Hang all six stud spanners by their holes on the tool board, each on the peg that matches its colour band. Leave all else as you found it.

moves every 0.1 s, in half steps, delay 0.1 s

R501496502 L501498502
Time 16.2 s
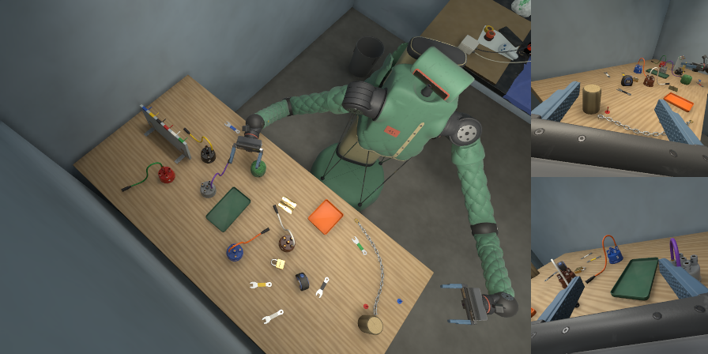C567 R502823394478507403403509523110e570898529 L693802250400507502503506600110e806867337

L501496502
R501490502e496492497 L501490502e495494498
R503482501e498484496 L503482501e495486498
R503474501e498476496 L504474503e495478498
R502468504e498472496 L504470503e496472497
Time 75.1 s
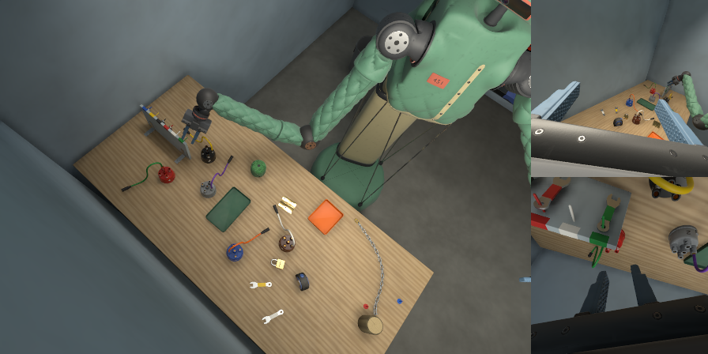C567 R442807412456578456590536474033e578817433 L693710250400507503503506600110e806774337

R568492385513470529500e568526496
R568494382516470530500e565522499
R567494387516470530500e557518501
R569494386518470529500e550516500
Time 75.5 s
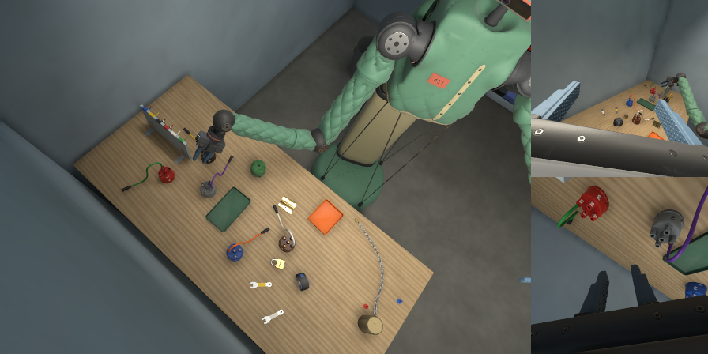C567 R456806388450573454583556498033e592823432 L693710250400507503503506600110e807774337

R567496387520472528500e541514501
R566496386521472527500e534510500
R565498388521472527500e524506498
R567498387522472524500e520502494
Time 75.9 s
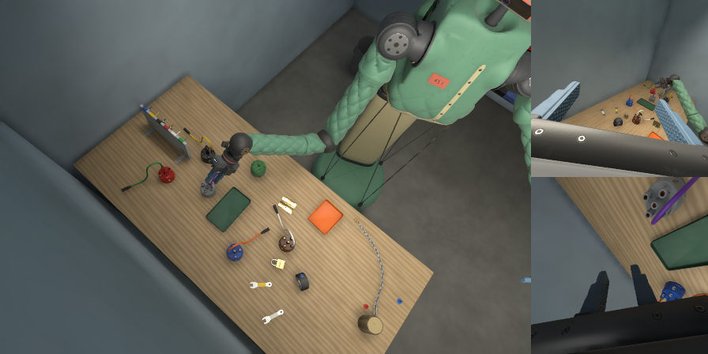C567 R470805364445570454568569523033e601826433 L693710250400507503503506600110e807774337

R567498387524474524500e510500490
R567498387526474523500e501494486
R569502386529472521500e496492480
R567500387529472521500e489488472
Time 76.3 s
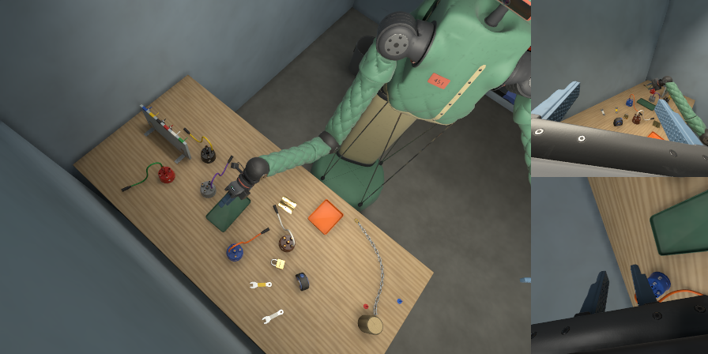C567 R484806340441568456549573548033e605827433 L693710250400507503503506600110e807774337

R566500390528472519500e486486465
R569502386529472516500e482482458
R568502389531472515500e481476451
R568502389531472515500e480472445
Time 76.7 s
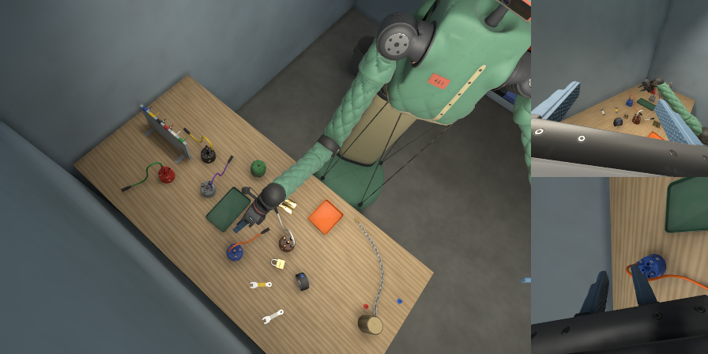C567 R498806316441570460529565570033e603825427 L693710250400507503503506600110e807774337

R568502389530472514500e479468439
R566504390529472512500e479466434
R568506389532472513500e482460428
R566506390530472514500e486456426
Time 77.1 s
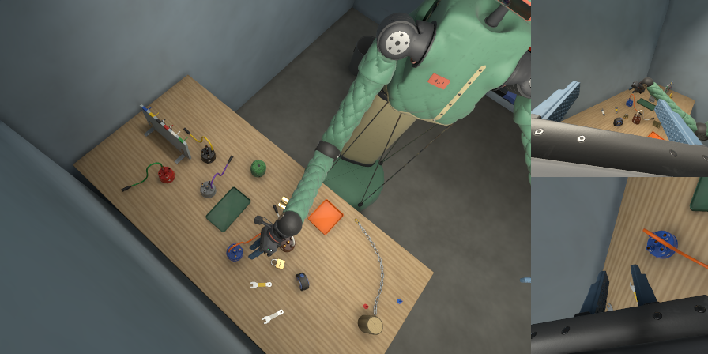C567 R512808293441572464507549587033e599819417 L693710250400507503503506600110e807774337

R569508386530470514500e487452421
R568512389529470512500e491448419
R569518391529470512500e496446416
R567522392529470512500e500440414
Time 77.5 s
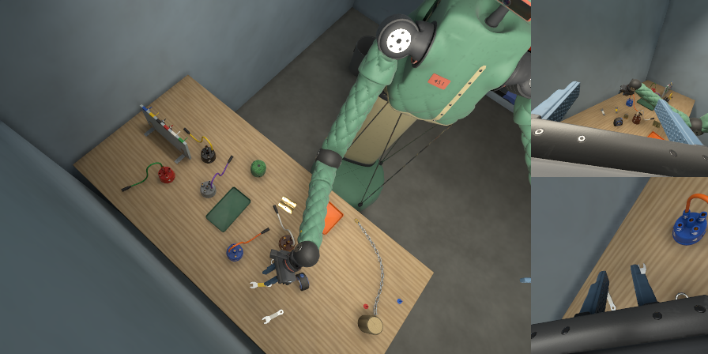C567 R526810269441574468485528595033e597811403 L693710250400507503503506600110e807774337

R563536396527472513500e505440416
R560550400524472512500
R547578423521476509500
R532596445515482508500
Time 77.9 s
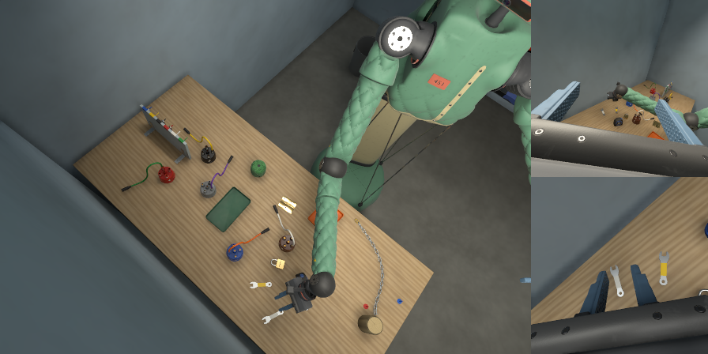C567 R539820248439574471464507593033e598801388 L693710250400507503503506600110e807774337

R516602466509490504500
R508588480503494501500
R501568488
R498548496499498498500
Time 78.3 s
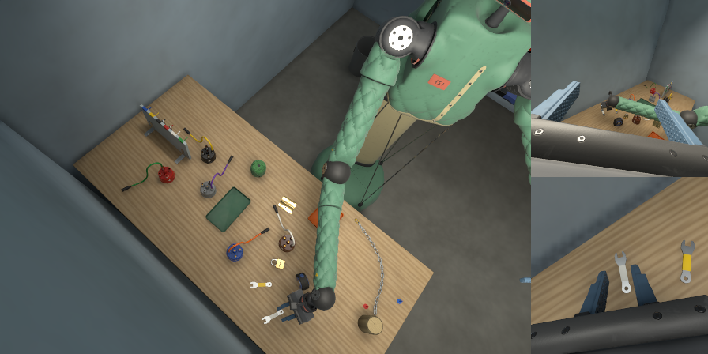C567 R542839240439574472458499591033e599795382 L693710250400507503503506600110e807774337

R498524501
hold
hold
hold
hold
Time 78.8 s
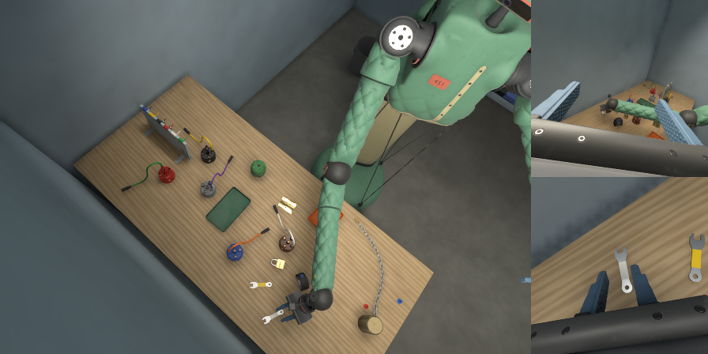C567 R542844240439574472458500591033e599795381 L693710250400507503503506600110e807774337

R497498504
R496498505
R496498505
hold
hold
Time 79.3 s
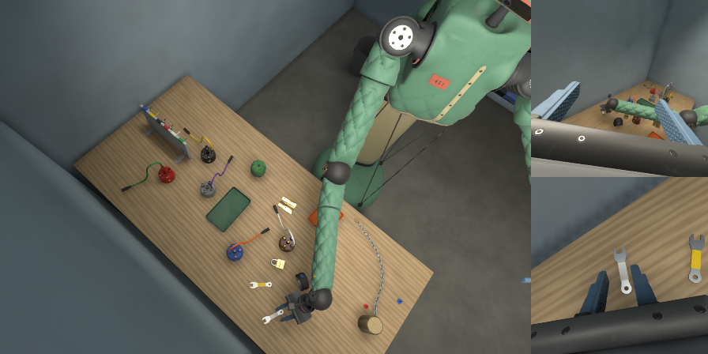C567 R542844240439574472458500591033e599795381 L693710250400507503503506600110e807774337

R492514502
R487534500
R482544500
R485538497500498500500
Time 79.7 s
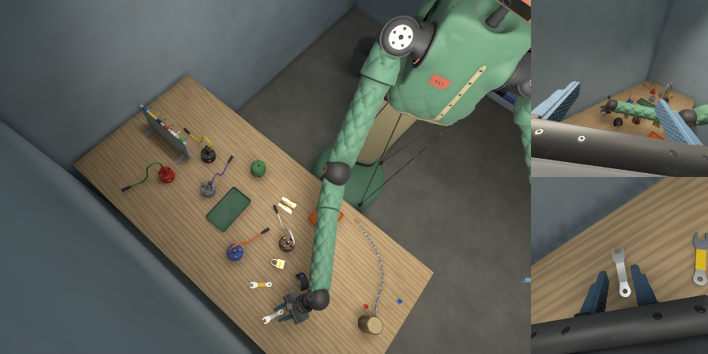C567 R540849240439574472458500591033e599794380 L693710250400507503503506600110e807774337

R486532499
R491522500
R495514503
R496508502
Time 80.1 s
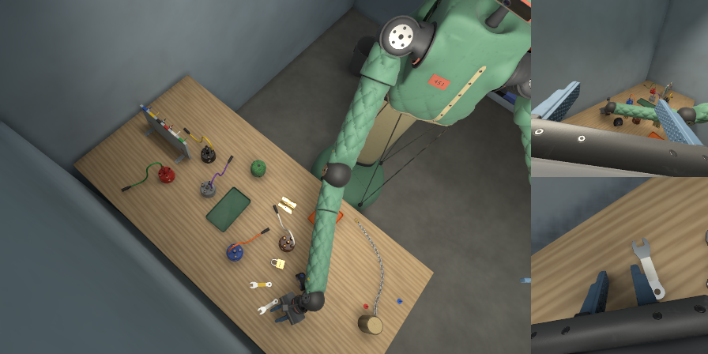C567 R537856239439574471457500590033e598791377 L693710250400507503503506600110e807774337

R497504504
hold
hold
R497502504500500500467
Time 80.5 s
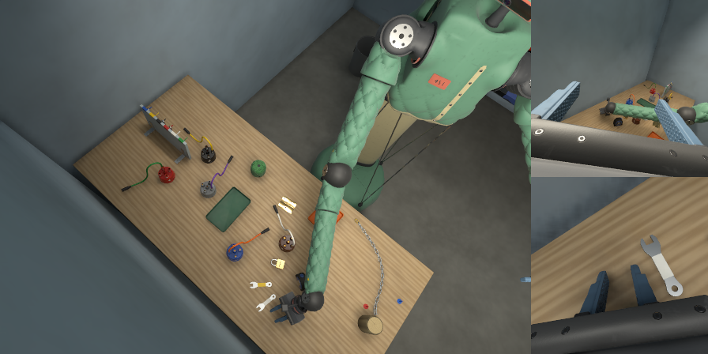C567 R537857238440574471457500590033e598790377 L694710250400507503503506600110e807774337

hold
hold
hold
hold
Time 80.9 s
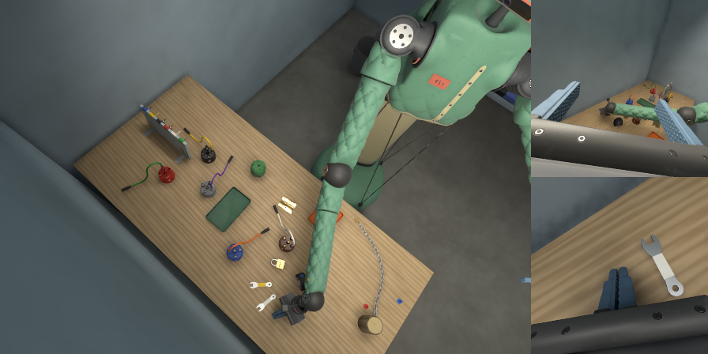C567 R537857238439574471457500590000e598790377 L693710250400507503503506600110e807774337

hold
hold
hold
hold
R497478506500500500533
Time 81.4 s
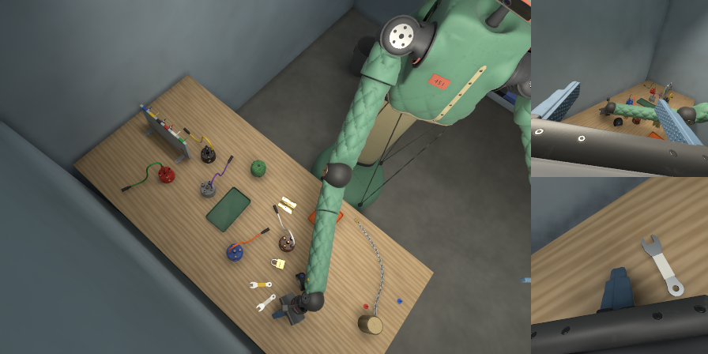C567 R537857238440574471457500590000e598790376 L693710250400507503503506600110e807774337

R496452509
R496420514502494495500e497502504
R497406524506488490500e494510514
R492414552509482486500
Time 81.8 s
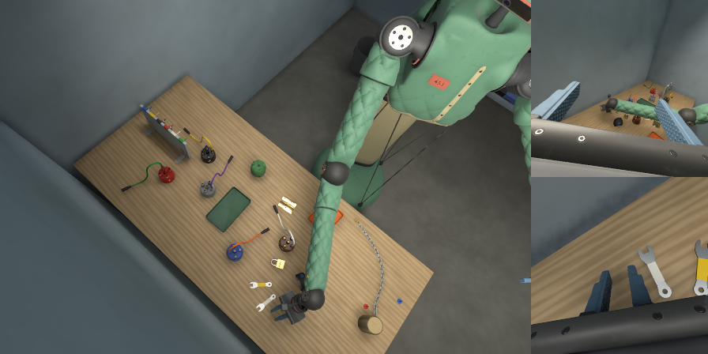C567 R536846240442576470454500589033e597793380 L693710250400507503503506600110e807774337

R485430574509478484500
R480478574509480484500
R482516555507484487500
R486542528505490493500
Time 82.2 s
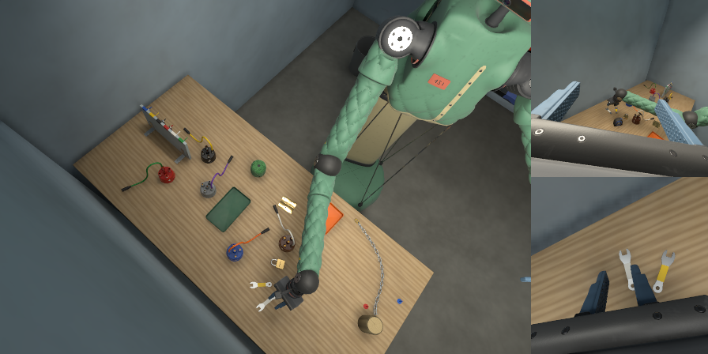C567 R534836253455583468442500582033e592802392 L694709250400507502503507600110e807774337

R490542510
R496526502502498499500
hold
hold
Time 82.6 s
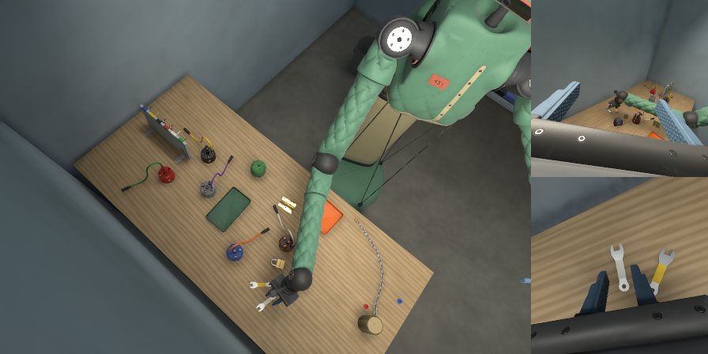C567 R533844254458585468440500580033e591803395 L693710250400507503503506600110e807774337

hold
R494516501
R491536496
R489548492
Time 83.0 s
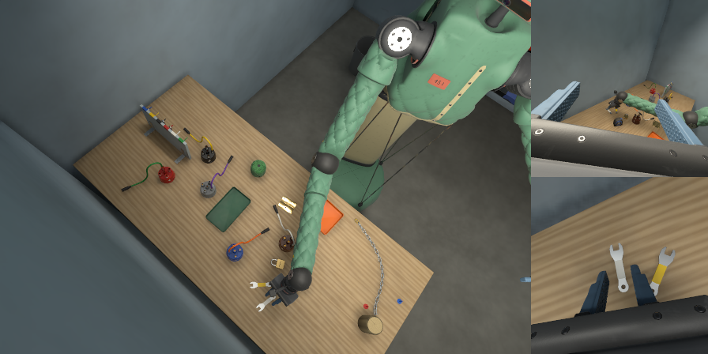C567 R532846254458585468440500580033e590803395 L693710250400507503503506600110e807774337

R491544491
R493534495
R495524498497500499500
R496516500
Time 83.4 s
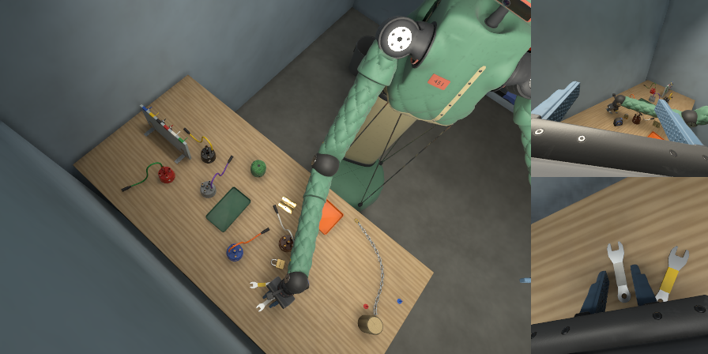C567 R530855252458585468440500580033e590801392 L693710250400507503503506600110e807774337

R496512502
hold
hold
hold
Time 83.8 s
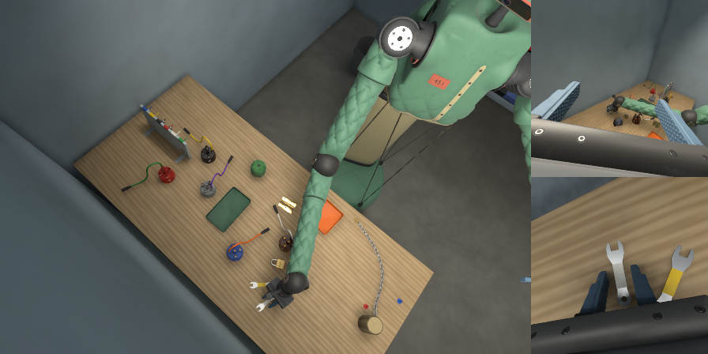C567 R530857252458585467440501580033e590801392 L693710250400507503503506600110e807774337

R497502504500500500467
hold
hold
hold
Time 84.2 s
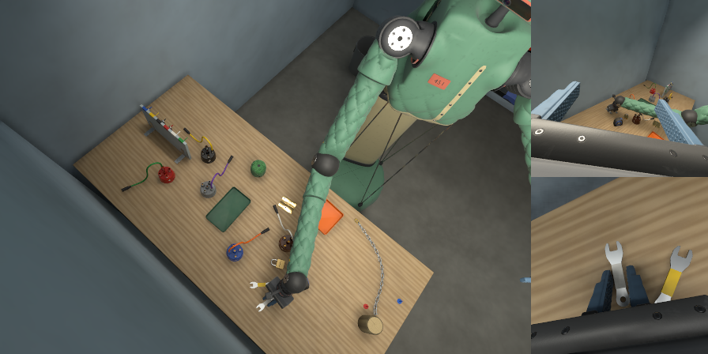C567 R530857253458585468440500580014e590801392 L693710250400507503503506600110e807774337

R500502500
hold
hold
hold
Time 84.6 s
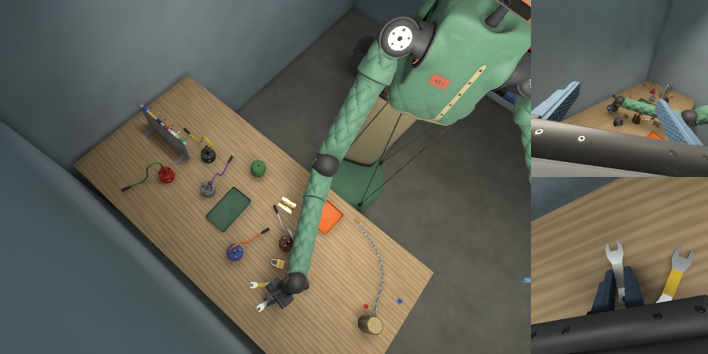C567 R530857252457585468440500580013e590800392 L693710250400507503503506600110e807774337

R499478503e506486481
R498450505e504488482
R497416504499502498500
R496396509497506499500
R494376510492512498500
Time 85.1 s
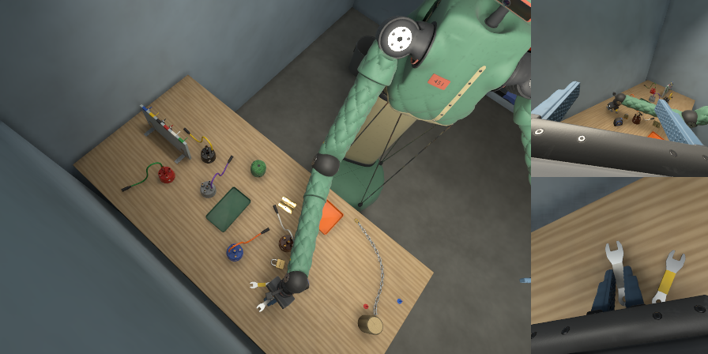C567 R530849252458585468440501580014e590801392 L693710250400507503503506600110e807774337

R491368514488518495500e500486482
R486366521482526492500e507488483
R480366531476532490500e510496488
R468384558473536492500e507510510
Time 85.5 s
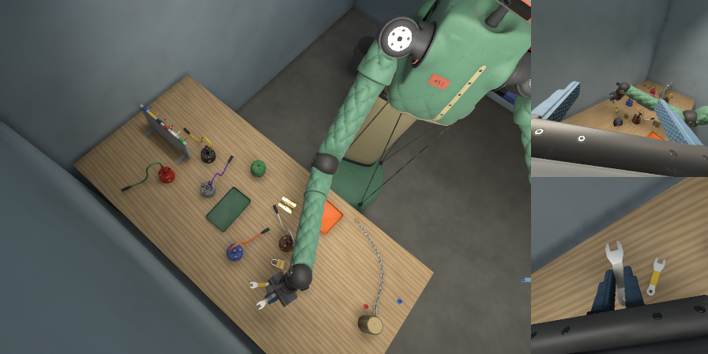C567 R528823255457584466450510586014e590801393 L693710250400507503503506600110e807774338

R456406583470538491500e507524526
R445426604468538490500e507534544
R440442613468538490500e510538549
R439458619468538490500e516538551
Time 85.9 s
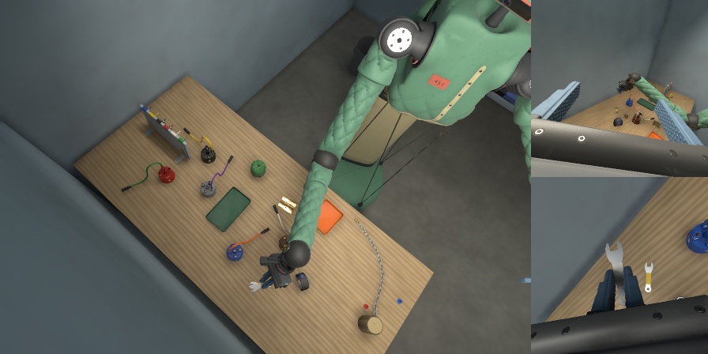C567 R520803270453579460474531591014e592808400 L693710250400507503503506600110e807774337

R437468624467538488500e521538552
R438478622467536486500e524534549
R438484622467534486500e524530544
R435488625466534484500e526528540
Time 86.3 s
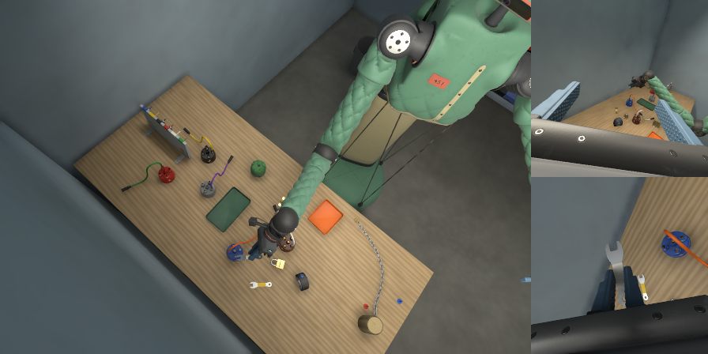C567 R508796294449573455501553585014e596816413 L693710250400507503503506600110e807774337

R436488627468534483500e527524533
R438488626469532480500e525516525
R438492626470532478500e522512520
R438494626470532478500e516510512
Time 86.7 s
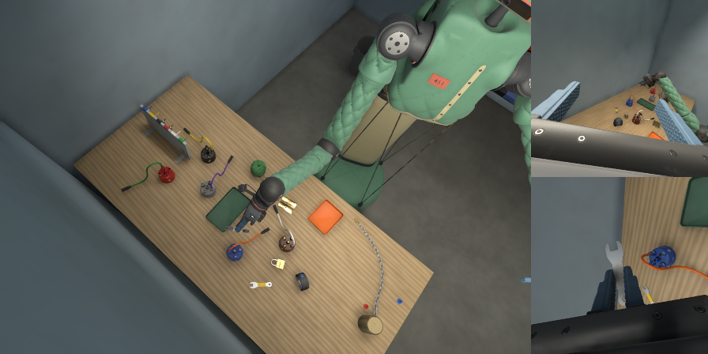C567 R496793319447569450526569567014e602822421 L693710250400507503503506600110e807774337

R434494628472532477500e512506505
R438496626473532476500e506502499
R439496623472532474500e501496493
R438498626472532474500e494496492
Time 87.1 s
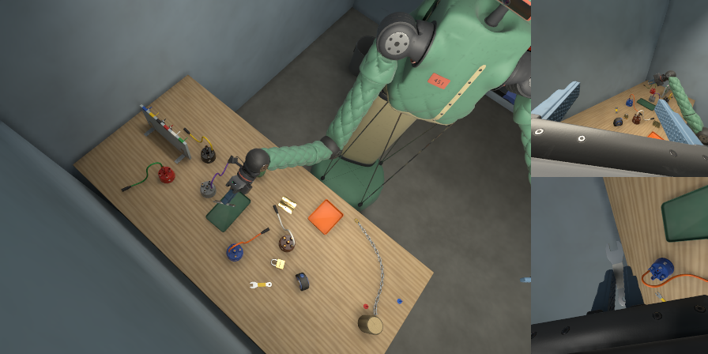C567 R483792344447567448551574544013e605824424 L693710250400507503503506600110e807774337

R438498626472532474500e484492488
R440498625474530473500e478488484
R439500628474530473500e471486484
R437502629474532473500e463482486
